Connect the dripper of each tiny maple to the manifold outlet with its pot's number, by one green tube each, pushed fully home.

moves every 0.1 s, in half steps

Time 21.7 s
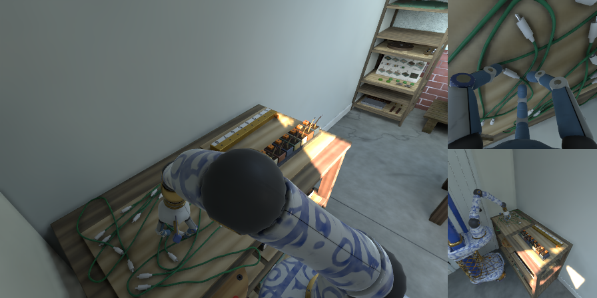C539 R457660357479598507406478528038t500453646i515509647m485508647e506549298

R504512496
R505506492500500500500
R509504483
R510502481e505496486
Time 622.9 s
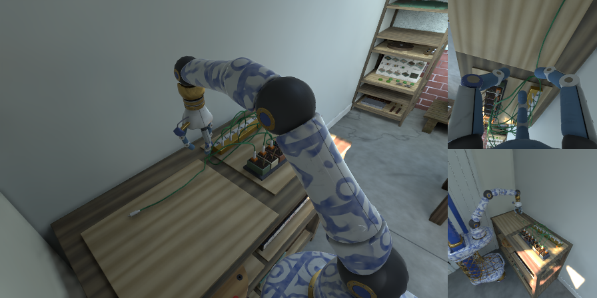C539 R477618405505600503452500588049t500467646i528516647m472516647e525546340

R420534457504566502500
R422544458504564502500
R422552458506562501500
R424558458506562501500
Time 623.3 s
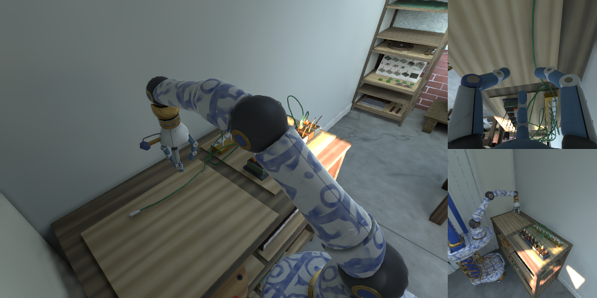C539 R462626397506600504491497600049t500467646i528516647m472516647e514552337

R424560460504562502500
R426560460504560502500
R426562460506560501500
R426560460506560503500
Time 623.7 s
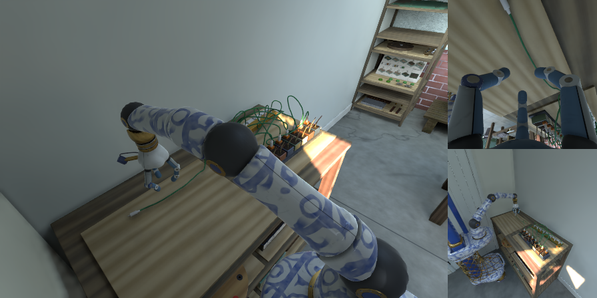C539 R447639389508600504535493593049t500467646i528516647m472516647e503563334

R424562460506560503500
R427560462506560503500
R431556462506556501500
R439550467506550501500
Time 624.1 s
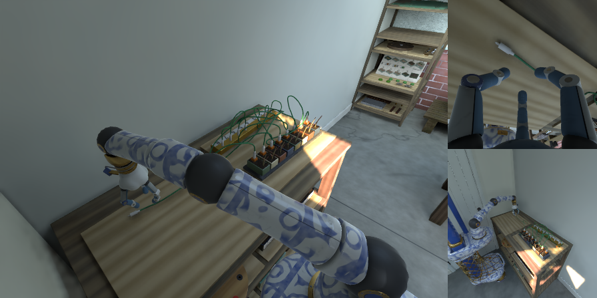C539 R430653380509599505574489566049t500467646i528516647m472516647e493579332

R456538476504536504500
R471524484502522504500
R487510493502512502500
hold
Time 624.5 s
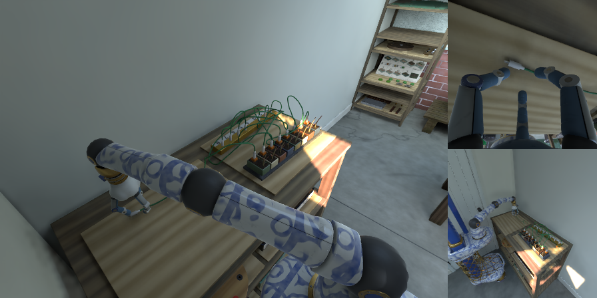C539 R424658377509599506583489554049t500467646i528516647m472516647e489589333

hold
hold
hold
Rt500492501i496498501m503498501
Rt500491501i497498501
